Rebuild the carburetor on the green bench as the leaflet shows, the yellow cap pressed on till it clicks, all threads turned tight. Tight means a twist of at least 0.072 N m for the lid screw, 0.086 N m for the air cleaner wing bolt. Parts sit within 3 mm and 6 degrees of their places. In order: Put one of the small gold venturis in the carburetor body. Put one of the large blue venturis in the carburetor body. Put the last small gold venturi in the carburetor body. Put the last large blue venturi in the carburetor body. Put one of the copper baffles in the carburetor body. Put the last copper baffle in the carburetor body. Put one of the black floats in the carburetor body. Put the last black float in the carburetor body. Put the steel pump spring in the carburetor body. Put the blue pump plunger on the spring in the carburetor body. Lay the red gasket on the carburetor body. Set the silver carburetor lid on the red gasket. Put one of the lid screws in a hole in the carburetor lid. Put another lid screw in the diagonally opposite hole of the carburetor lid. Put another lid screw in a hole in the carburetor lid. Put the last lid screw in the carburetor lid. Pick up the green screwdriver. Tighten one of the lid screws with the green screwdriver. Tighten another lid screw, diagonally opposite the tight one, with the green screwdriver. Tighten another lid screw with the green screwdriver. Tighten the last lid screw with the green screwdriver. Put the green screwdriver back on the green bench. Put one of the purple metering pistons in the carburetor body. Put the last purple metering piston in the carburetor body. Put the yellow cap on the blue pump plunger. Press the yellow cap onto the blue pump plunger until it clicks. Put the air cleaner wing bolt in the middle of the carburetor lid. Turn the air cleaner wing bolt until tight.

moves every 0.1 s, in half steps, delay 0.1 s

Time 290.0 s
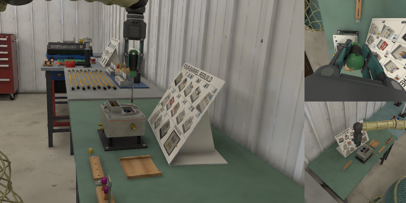C515 R485537525500600500597500524031e424484422

R503500501500394500500e511532498
R503500501500396500500e510532496
R504500502500396500500
R504502502501420502500e507518503
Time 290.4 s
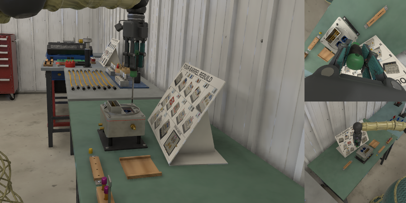C515 R485537525500600500552500586031e427490422

R501504502500462500500
R497506499500512500500
R497504499500562500500e496490498
R497502499500592500500e494484499
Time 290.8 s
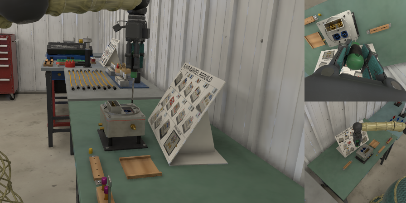C515 R486538525500600500539500592031e427490422

R496502500500602500500e493478500
R496502500500602500500e492472503
R496502500500602500500e492474503
R497502502500602500500e492474503
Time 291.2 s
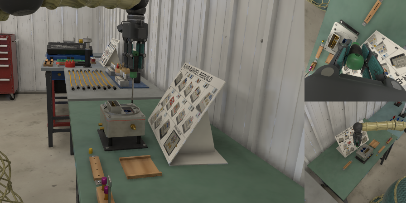C515 R485538525500600500592500540031e425485422

R497502502498602501500e492472505
R498502504498602501500e491470508
R496502505498602501500
R498502504500604500500e489466512
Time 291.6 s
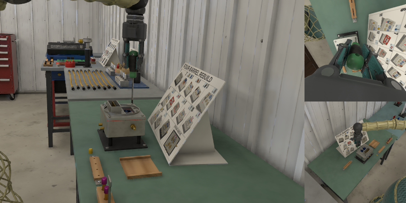C515 R484538526500600500594500465031e422477423

R498502504500606500500e490470511
R500502504500606500500e491468515
R501502506498606501500e490466518
R501502506498608501500
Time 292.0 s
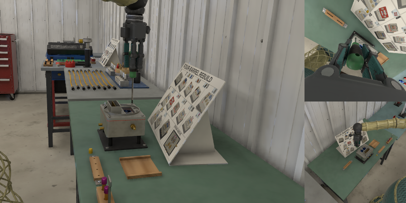C515 R484538526500600500540500408031e420470426

R502502503500608500500e486462518
R502502503500608500500e486468516
R504502502500610500500
R504502502499610498500e482458523
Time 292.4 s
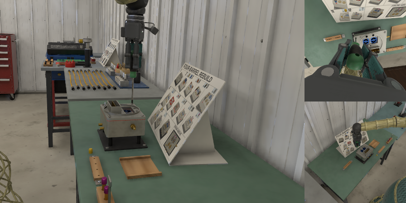C515 R485538527500600500461500408031e416461431

R503502501499610498500
R503502498499612498500e478456528
R503502498499612498500
R503502501497612499500e477454538
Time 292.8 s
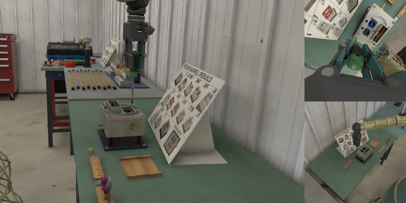C515 R485538527500600501405500468031e412452437

R502502499497616499500e476454541
R501502497497596499500
R501502497497548499500
R500502500
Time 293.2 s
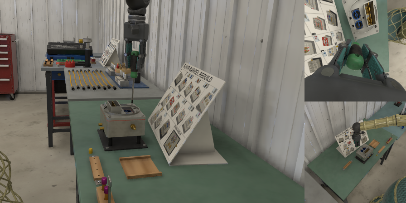C515 R486538527500600501408500540031e407444444

R500502500498500501500
R500502500
R500500500500496500500
R501496502498490501500
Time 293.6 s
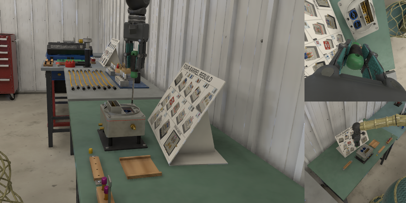C515 R486538527500600501409500542031e407444444

R499494503498472501500e495492510
R498496504500442500500
R497496502500420500500
R497498499500404500500e522538463
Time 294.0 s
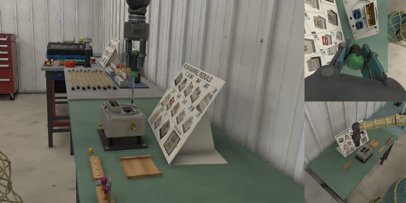C515 R485537527500600500401500512031e408445443

R498500501501392502500
R497500502501388502500e527548460
R494498501501386502500
R494500499501388502500e523548465
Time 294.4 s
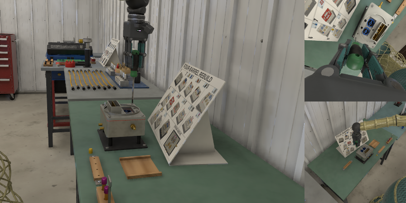C515 R485537528500600500423500436031e413455435

R499500498501390502500
R499502498501392502500e521546473
R496500498500392500500e518546472
R496500498500390500500
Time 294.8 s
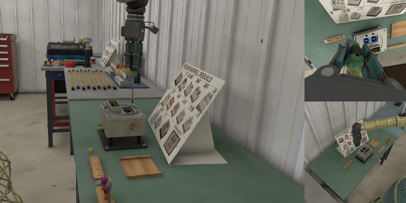C515 R484537527500600500495500400031e418465429

R498500497501390502500e516542480
R499498498501392502500
R501500497500394500500e514538484
R501500497500396500500
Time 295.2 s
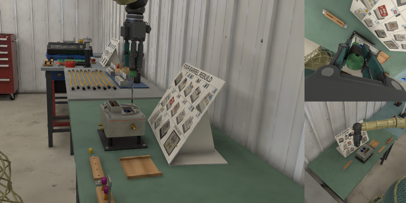C515 R484537526500600500570500428031e421473425

R501500497501396502500e513538487
R502498499500396500500e513538490
R502500499500396500500
R502500499500396500500e510532494
